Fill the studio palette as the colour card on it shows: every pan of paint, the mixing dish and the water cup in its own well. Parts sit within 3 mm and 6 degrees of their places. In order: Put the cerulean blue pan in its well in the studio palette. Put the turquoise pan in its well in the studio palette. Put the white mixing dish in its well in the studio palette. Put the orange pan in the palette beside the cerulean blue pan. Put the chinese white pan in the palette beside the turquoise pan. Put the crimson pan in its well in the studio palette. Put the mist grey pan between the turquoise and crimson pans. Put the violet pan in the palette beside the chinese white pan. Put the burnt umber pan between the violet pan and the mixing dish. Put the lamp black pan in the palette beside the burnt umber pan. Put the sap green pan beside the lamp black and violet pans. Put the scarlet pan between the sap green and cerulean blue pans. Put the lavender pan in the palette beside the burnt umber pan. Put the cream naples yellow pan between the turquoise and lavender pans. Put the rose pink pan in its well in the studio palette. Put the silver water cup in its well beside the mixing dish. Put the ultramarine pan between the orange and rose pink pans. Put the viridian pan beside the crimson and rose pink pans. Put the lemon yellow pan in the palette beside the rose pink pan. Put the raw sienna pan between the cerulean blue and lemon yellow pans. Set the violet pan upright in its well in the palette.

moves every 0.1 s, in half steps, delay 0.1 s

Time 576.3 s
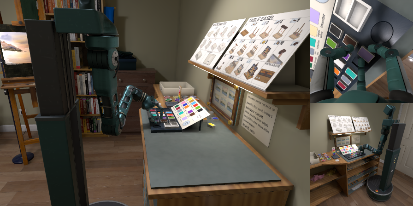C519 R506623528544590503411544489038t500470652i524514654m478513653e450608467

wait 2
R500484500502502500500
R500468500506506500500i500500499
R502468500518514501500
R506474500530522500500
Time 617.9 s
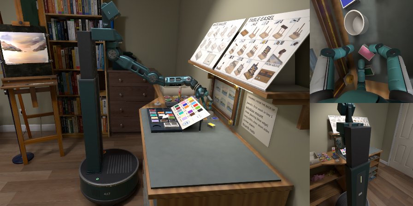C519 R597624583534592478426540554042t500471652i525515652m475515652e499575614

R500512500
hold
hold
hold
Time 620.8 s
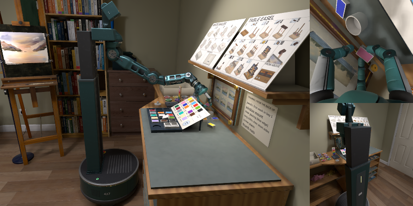C519 R600613582554583487476530592034t500471652i520511653m480512654e499575614

R494476496528532480500
R492474495530534476500
R490472495530534474500
R488470495534534470500
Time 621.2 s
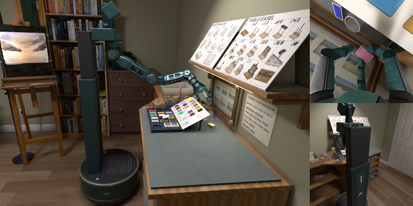C519 R599607581565575489503511599034t500471652i520511653m480512654e497577613

R484468495540536469500
R480468495545536467500
R476466494547536467500
R470468496549536468500
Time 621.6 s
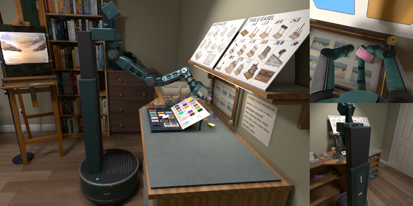C519 R596600580578561490529479593034t500471652i520511653m480512654e494582612

R468472496552536470500
R466476495554534472500
R464476495556534472500
R460482497556532474500
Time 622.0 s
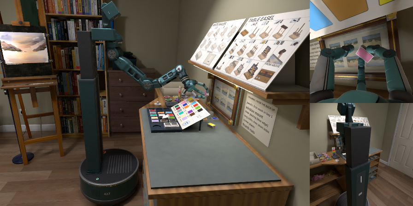C519 R589593579588546488541438567034t500471652i520511653m480512654e489588610

R462484497554530478500
R476492500533518486500
R492498499512506495500
hold
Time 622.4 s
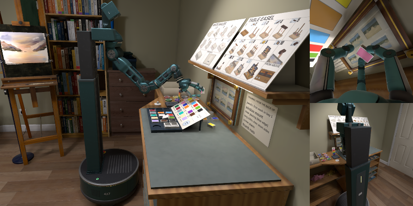C519 R582590578592536484540414532034t500471652i520511653m480512654e484593607

hold
R482496501525512492500
R462492499549526484500
R452494498558532480500
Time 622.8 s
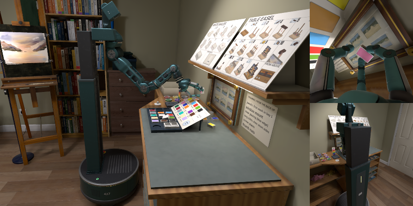C519 R581589578592535483538411523034t500471652i520511653m480512654e484593606

R452496500560532480500
R452502500561532484500
R450506500561532486500
R448508502561534488500
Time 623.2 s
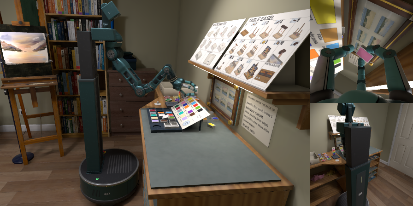C519 R570589578591532475525407473034t500471652i520511653m480512654e476599604

R448510504563534491500
R448512504563534493500
R446514502560534496500
R446518504560536498500
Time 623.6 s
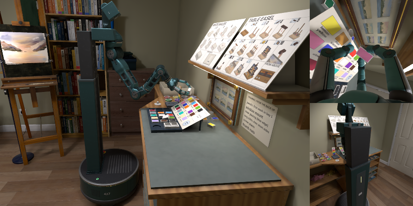C519 R558591579587539468506429430034t500471652i520511653m480512654e468604603

R445520506560536500500
R445522508560538502500
R445524508560538504500
R445528508560540506500
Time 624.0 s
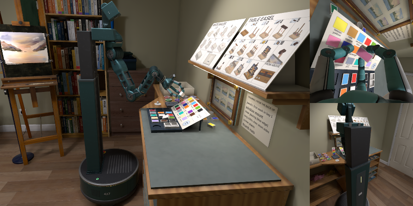C519 R546595580577554467483467407034t500471652i520511653m480512654e461609604

R445528508558540506500
R447528508558540506500
R449530508558542506500
R449530510556544508500
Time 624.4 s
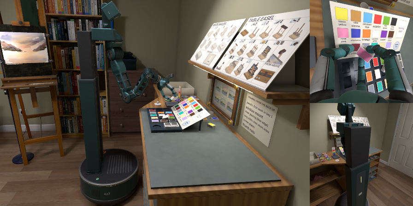C519 R534602582565571473456507411034t500471652i520511653m480512654e452612605

R449530510554544508500
R451532510554546506500
R453532511552546506500
R455530511550546508500
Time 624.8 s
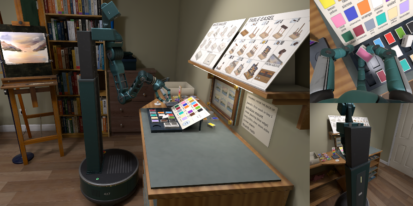C519 R523609584554583485429536440034t500471652i520511653m480512654e443616609

R459528509548544508500
R467522508538534505500
R478516504526524504500
R490508503512512503500
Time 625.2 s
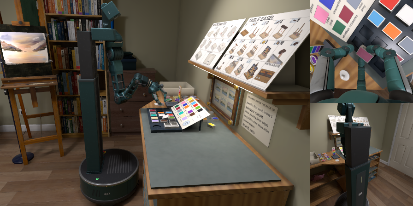C519 R514615587548588499414547479034t500471652i520511653m480512654e435618615

hold
R500500500500500500500
hold
R500502500
R500514500502500500500
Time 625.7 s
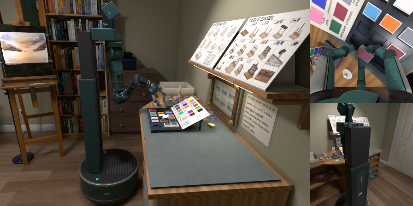C519 R512616587547588501413547486034t500471652i520511653m480512654e433618616

R500526500
R500526500502500500500
R500518500
R500512500
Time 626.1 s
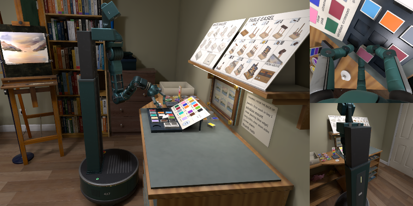C519 R512620587547588503413547487034t500471652i520511653m480512654e431619617

R500508500
R500504500502500502500
R498502500504500506500
R502502498507500511500
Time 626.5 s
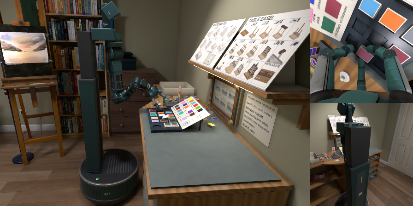C519 R512622587546589503412546487034t500471652i520511653m480512654e430619618

R504502498509500513500
R502500498507500509500
hold
hold
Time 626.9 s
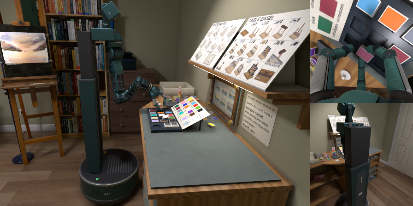C519 R513623587540591508409540489034t500471652i520511653m480512654e434618615

hold
Ri506503500m497502500
Ri505503499m495503500
Rm494503500
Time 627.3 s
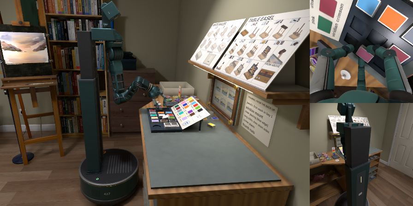C519 R513623587540591508409540490035t500471652i520512653m479512654e435618614

R500500500i503502500m497502500
Ri501500500m500500499
Ri499500500
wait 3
R500482500498498500500
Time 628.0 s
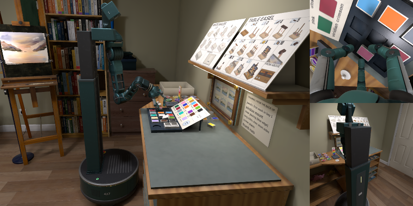C519 R513623587540591508409540490040t500471653i524514653m476514653e435618614

R502466500492492497500
R506464498480480495500
R510470499470470494500
R508482499478478496500
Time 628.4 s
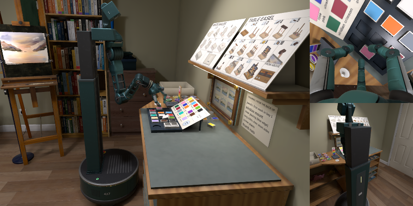C519 R514616587542591503412541476040t500471653i524514653m476514653e437617612

R504494500492490497500
R500500500
hold
Rt500508501i506504500m494503500
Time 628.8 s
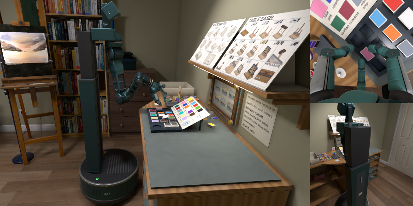C519 R514615586543590500415540467040t500471653i524514653m476514653e439617611

Rt500509500
Rt500517494i507504500m494503500
Rt500519491i507504500m494504500
Rt500518490i507504500m493504500
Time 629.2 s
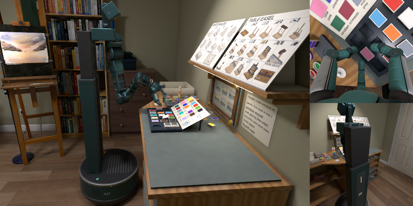C519 R514615586543590500415540467040t500484650i530517653m470517653e439617611

Rt500517489m494504500
Rt500516487
Rt500514488
Rt500512490
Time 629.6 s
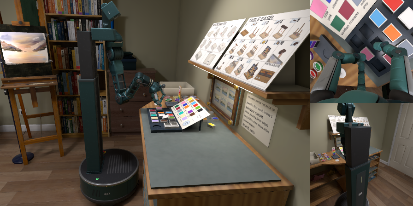C519 R514615586543590500415540467043t500506636i536521653m464521653e439617611

Rt500510492
Rt500510487
Rt500510489
Rt500509489
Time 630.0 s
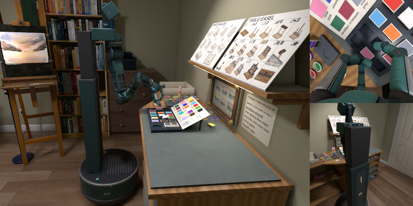C519 R514615586543590500415540467053t500520622i536521653m464521653e439617611

R502498500498500500500t500506492
R508496499492494497500
R514494495484484495500t500501496
R525490492473474492500t500501497
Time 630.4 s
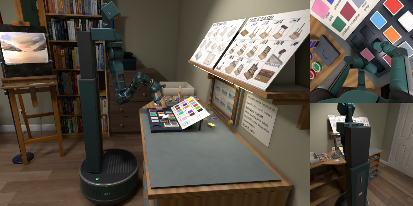C519 R515614586544590498416540462058t500527613i536521653m464521653e439617611

R535484489463466489500t500501497
R543482487455460489500t500501497
R545482487451458488500t500501497
R547480487449458488500t500500497
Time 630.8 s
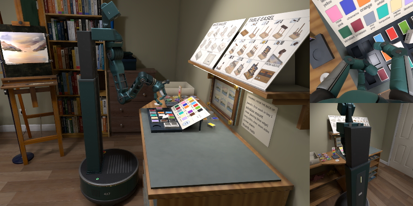C519 R524611583553583485433530432058t500528609i536521653m464521653e444615608

R547478485449458488500t500500497
R549478486447458490500t500500497
R549478486444458492500
R549480488444460494500
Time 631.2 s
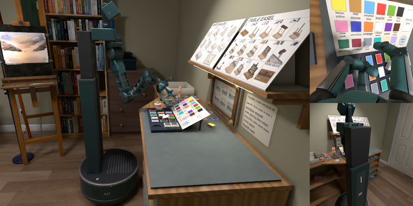C519 R534606580566570473461502408059t500529605i536521653m464521653e450613606

R549480488442460494500t500501500
R549478490442460494500t500501501
R547478489442462496500t500501502
R547480491442462498500
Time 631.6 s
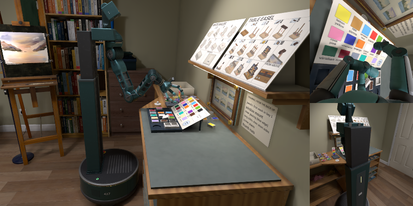C519 R545601577578554468488462408059t500529605i536521653m464521653e457610604

R547480491440462500500
R547480491440464502500
R545482491442466502500
R543484493441464506500
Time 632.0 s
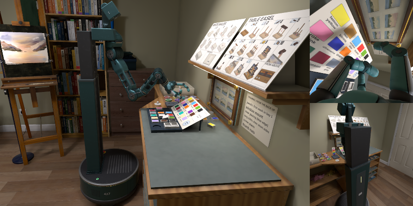C519 R556597575586540469511426434059t500530607i536521653m464521653e464606603

R543484493439464508500
R543484493439464508500
R542486495441466510500
R540486495441466514500
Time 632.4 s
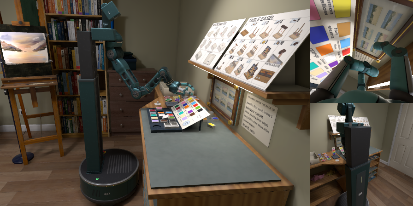C519 R565593574592533478528407477059t500530607i536521653m464521653e471602602

R536488495445468514500
R522494498465480507500
hold
hold
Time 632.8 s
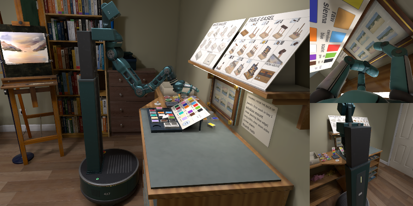C519 R572591573593533484536408514059t500530607i536521653m464521653e477598603

hold
R514496497475486506500
R531492494451472514500
R538492495443466518500
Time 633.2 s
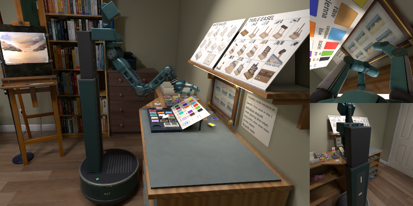C519 R574591573593534487537411528059t500530607i536521653m464521653e478597603

R536496497443464518500
R533496494443464518500
R533496494443466518500
R532498496443466518500
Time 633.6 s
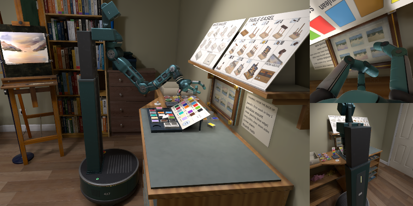C519 R581590572590543495534438571059t500530607i536521653m464521653e483592604

R530500496444464520500
R529502494444464520500
R529504494444464520500
R527504494444464520500
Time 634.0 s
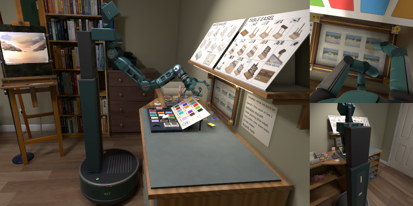C519 R588591570583555498517478596059t500530607i536521653m464521653e488588605

R527506494446464520500
R525510494446462520500
R525510492446462520500
R523514492446462522500
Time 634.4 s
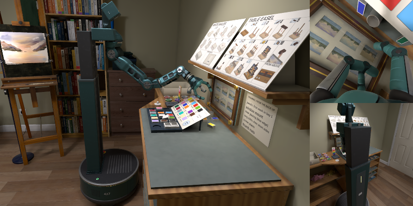C519 R594592569575566495489519597059t500530607i536521653m464521653e490585605

R523516494448464522500
R523520494450464520500
R521524494452464521500
R519528491454466521500
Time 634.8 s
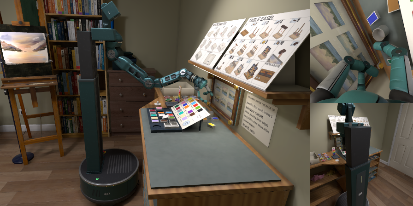C519 R598597567565575487458549576059t500530607i536521653m464521653e493582605

R517530493456468521500
R514538495458468521500
R514542495462470521500
R510538495471476518500
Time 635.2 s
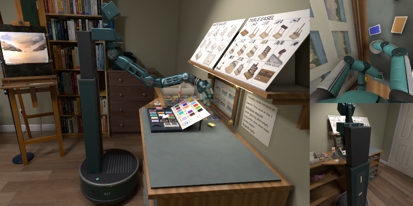C519 R602604566557579477434560545059t500530607i536521653m464521653e494579604

R506530496479482514500
R502516498487490509500
R500504500
hold
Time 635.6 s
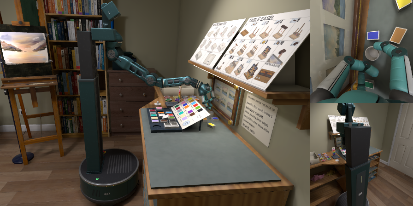C519 R603609565552581472424559529059t500530607i536521653m464521653e496576603

hold
R500514502
R500526502
R500532502
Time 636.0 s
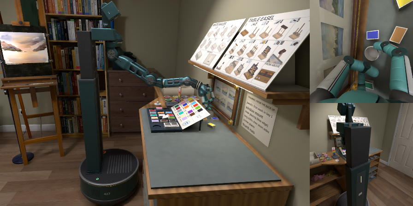C519 R603612565552581472424559529059t500530607i536521653m464521653e496577604

R500530500
R500528500
R500522500
R500520500
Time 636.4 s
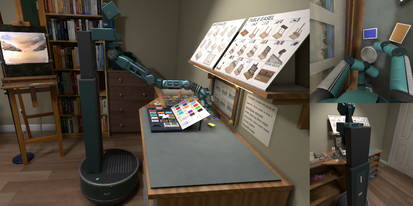C519 R603618565552581472424559529059t500530607i536521653m464521653e496576604

R500520500
R500518500
R500514500
hold
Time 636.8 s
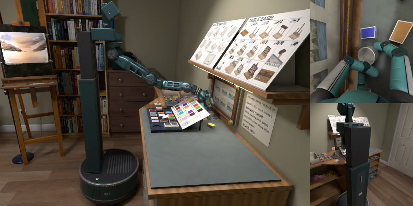C519 R603622565552581472424559529059t500530607i536521653m464521653e497576603

hold
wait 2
Ri493496500m508495500
hold
Ri493496500m508495500
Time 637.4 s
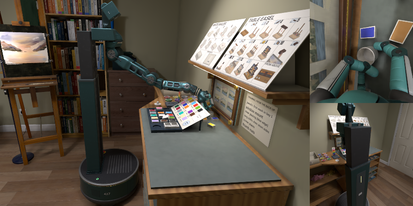C519 R603622565552581472424559529058t500530607i535520653m465520653e497575603

Ri494497500m505497499
Ri492495499m507496498
Ri491495499m510494497
Ri490494498
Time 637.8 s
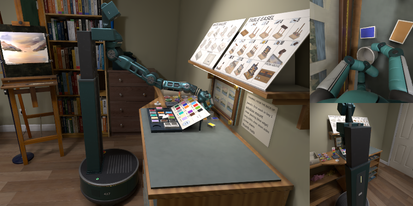C519 R603622565552581472424559529050t500530607i531518653m470517653e497575603

Ri489494497m510494497
Rm510494497
hold
hold
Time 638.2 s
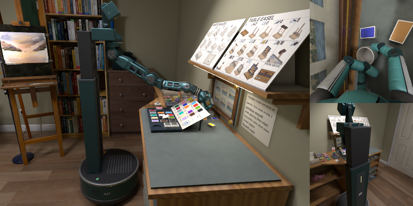C519 R603622565552581472424559529049t500530607i530517654m470517653e497575603

hold
R500490500
R500478500
R498468500496500500500
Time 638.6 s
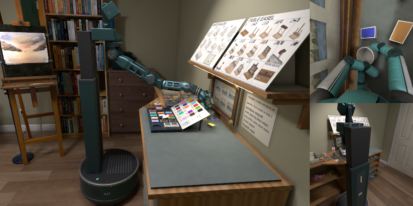C519 R603621565552581472424559529049t500530607i530517654m470517653e497575603

R496458498490498497500
R493444491476498496500
R483428483462500493500
R464418469457508491500
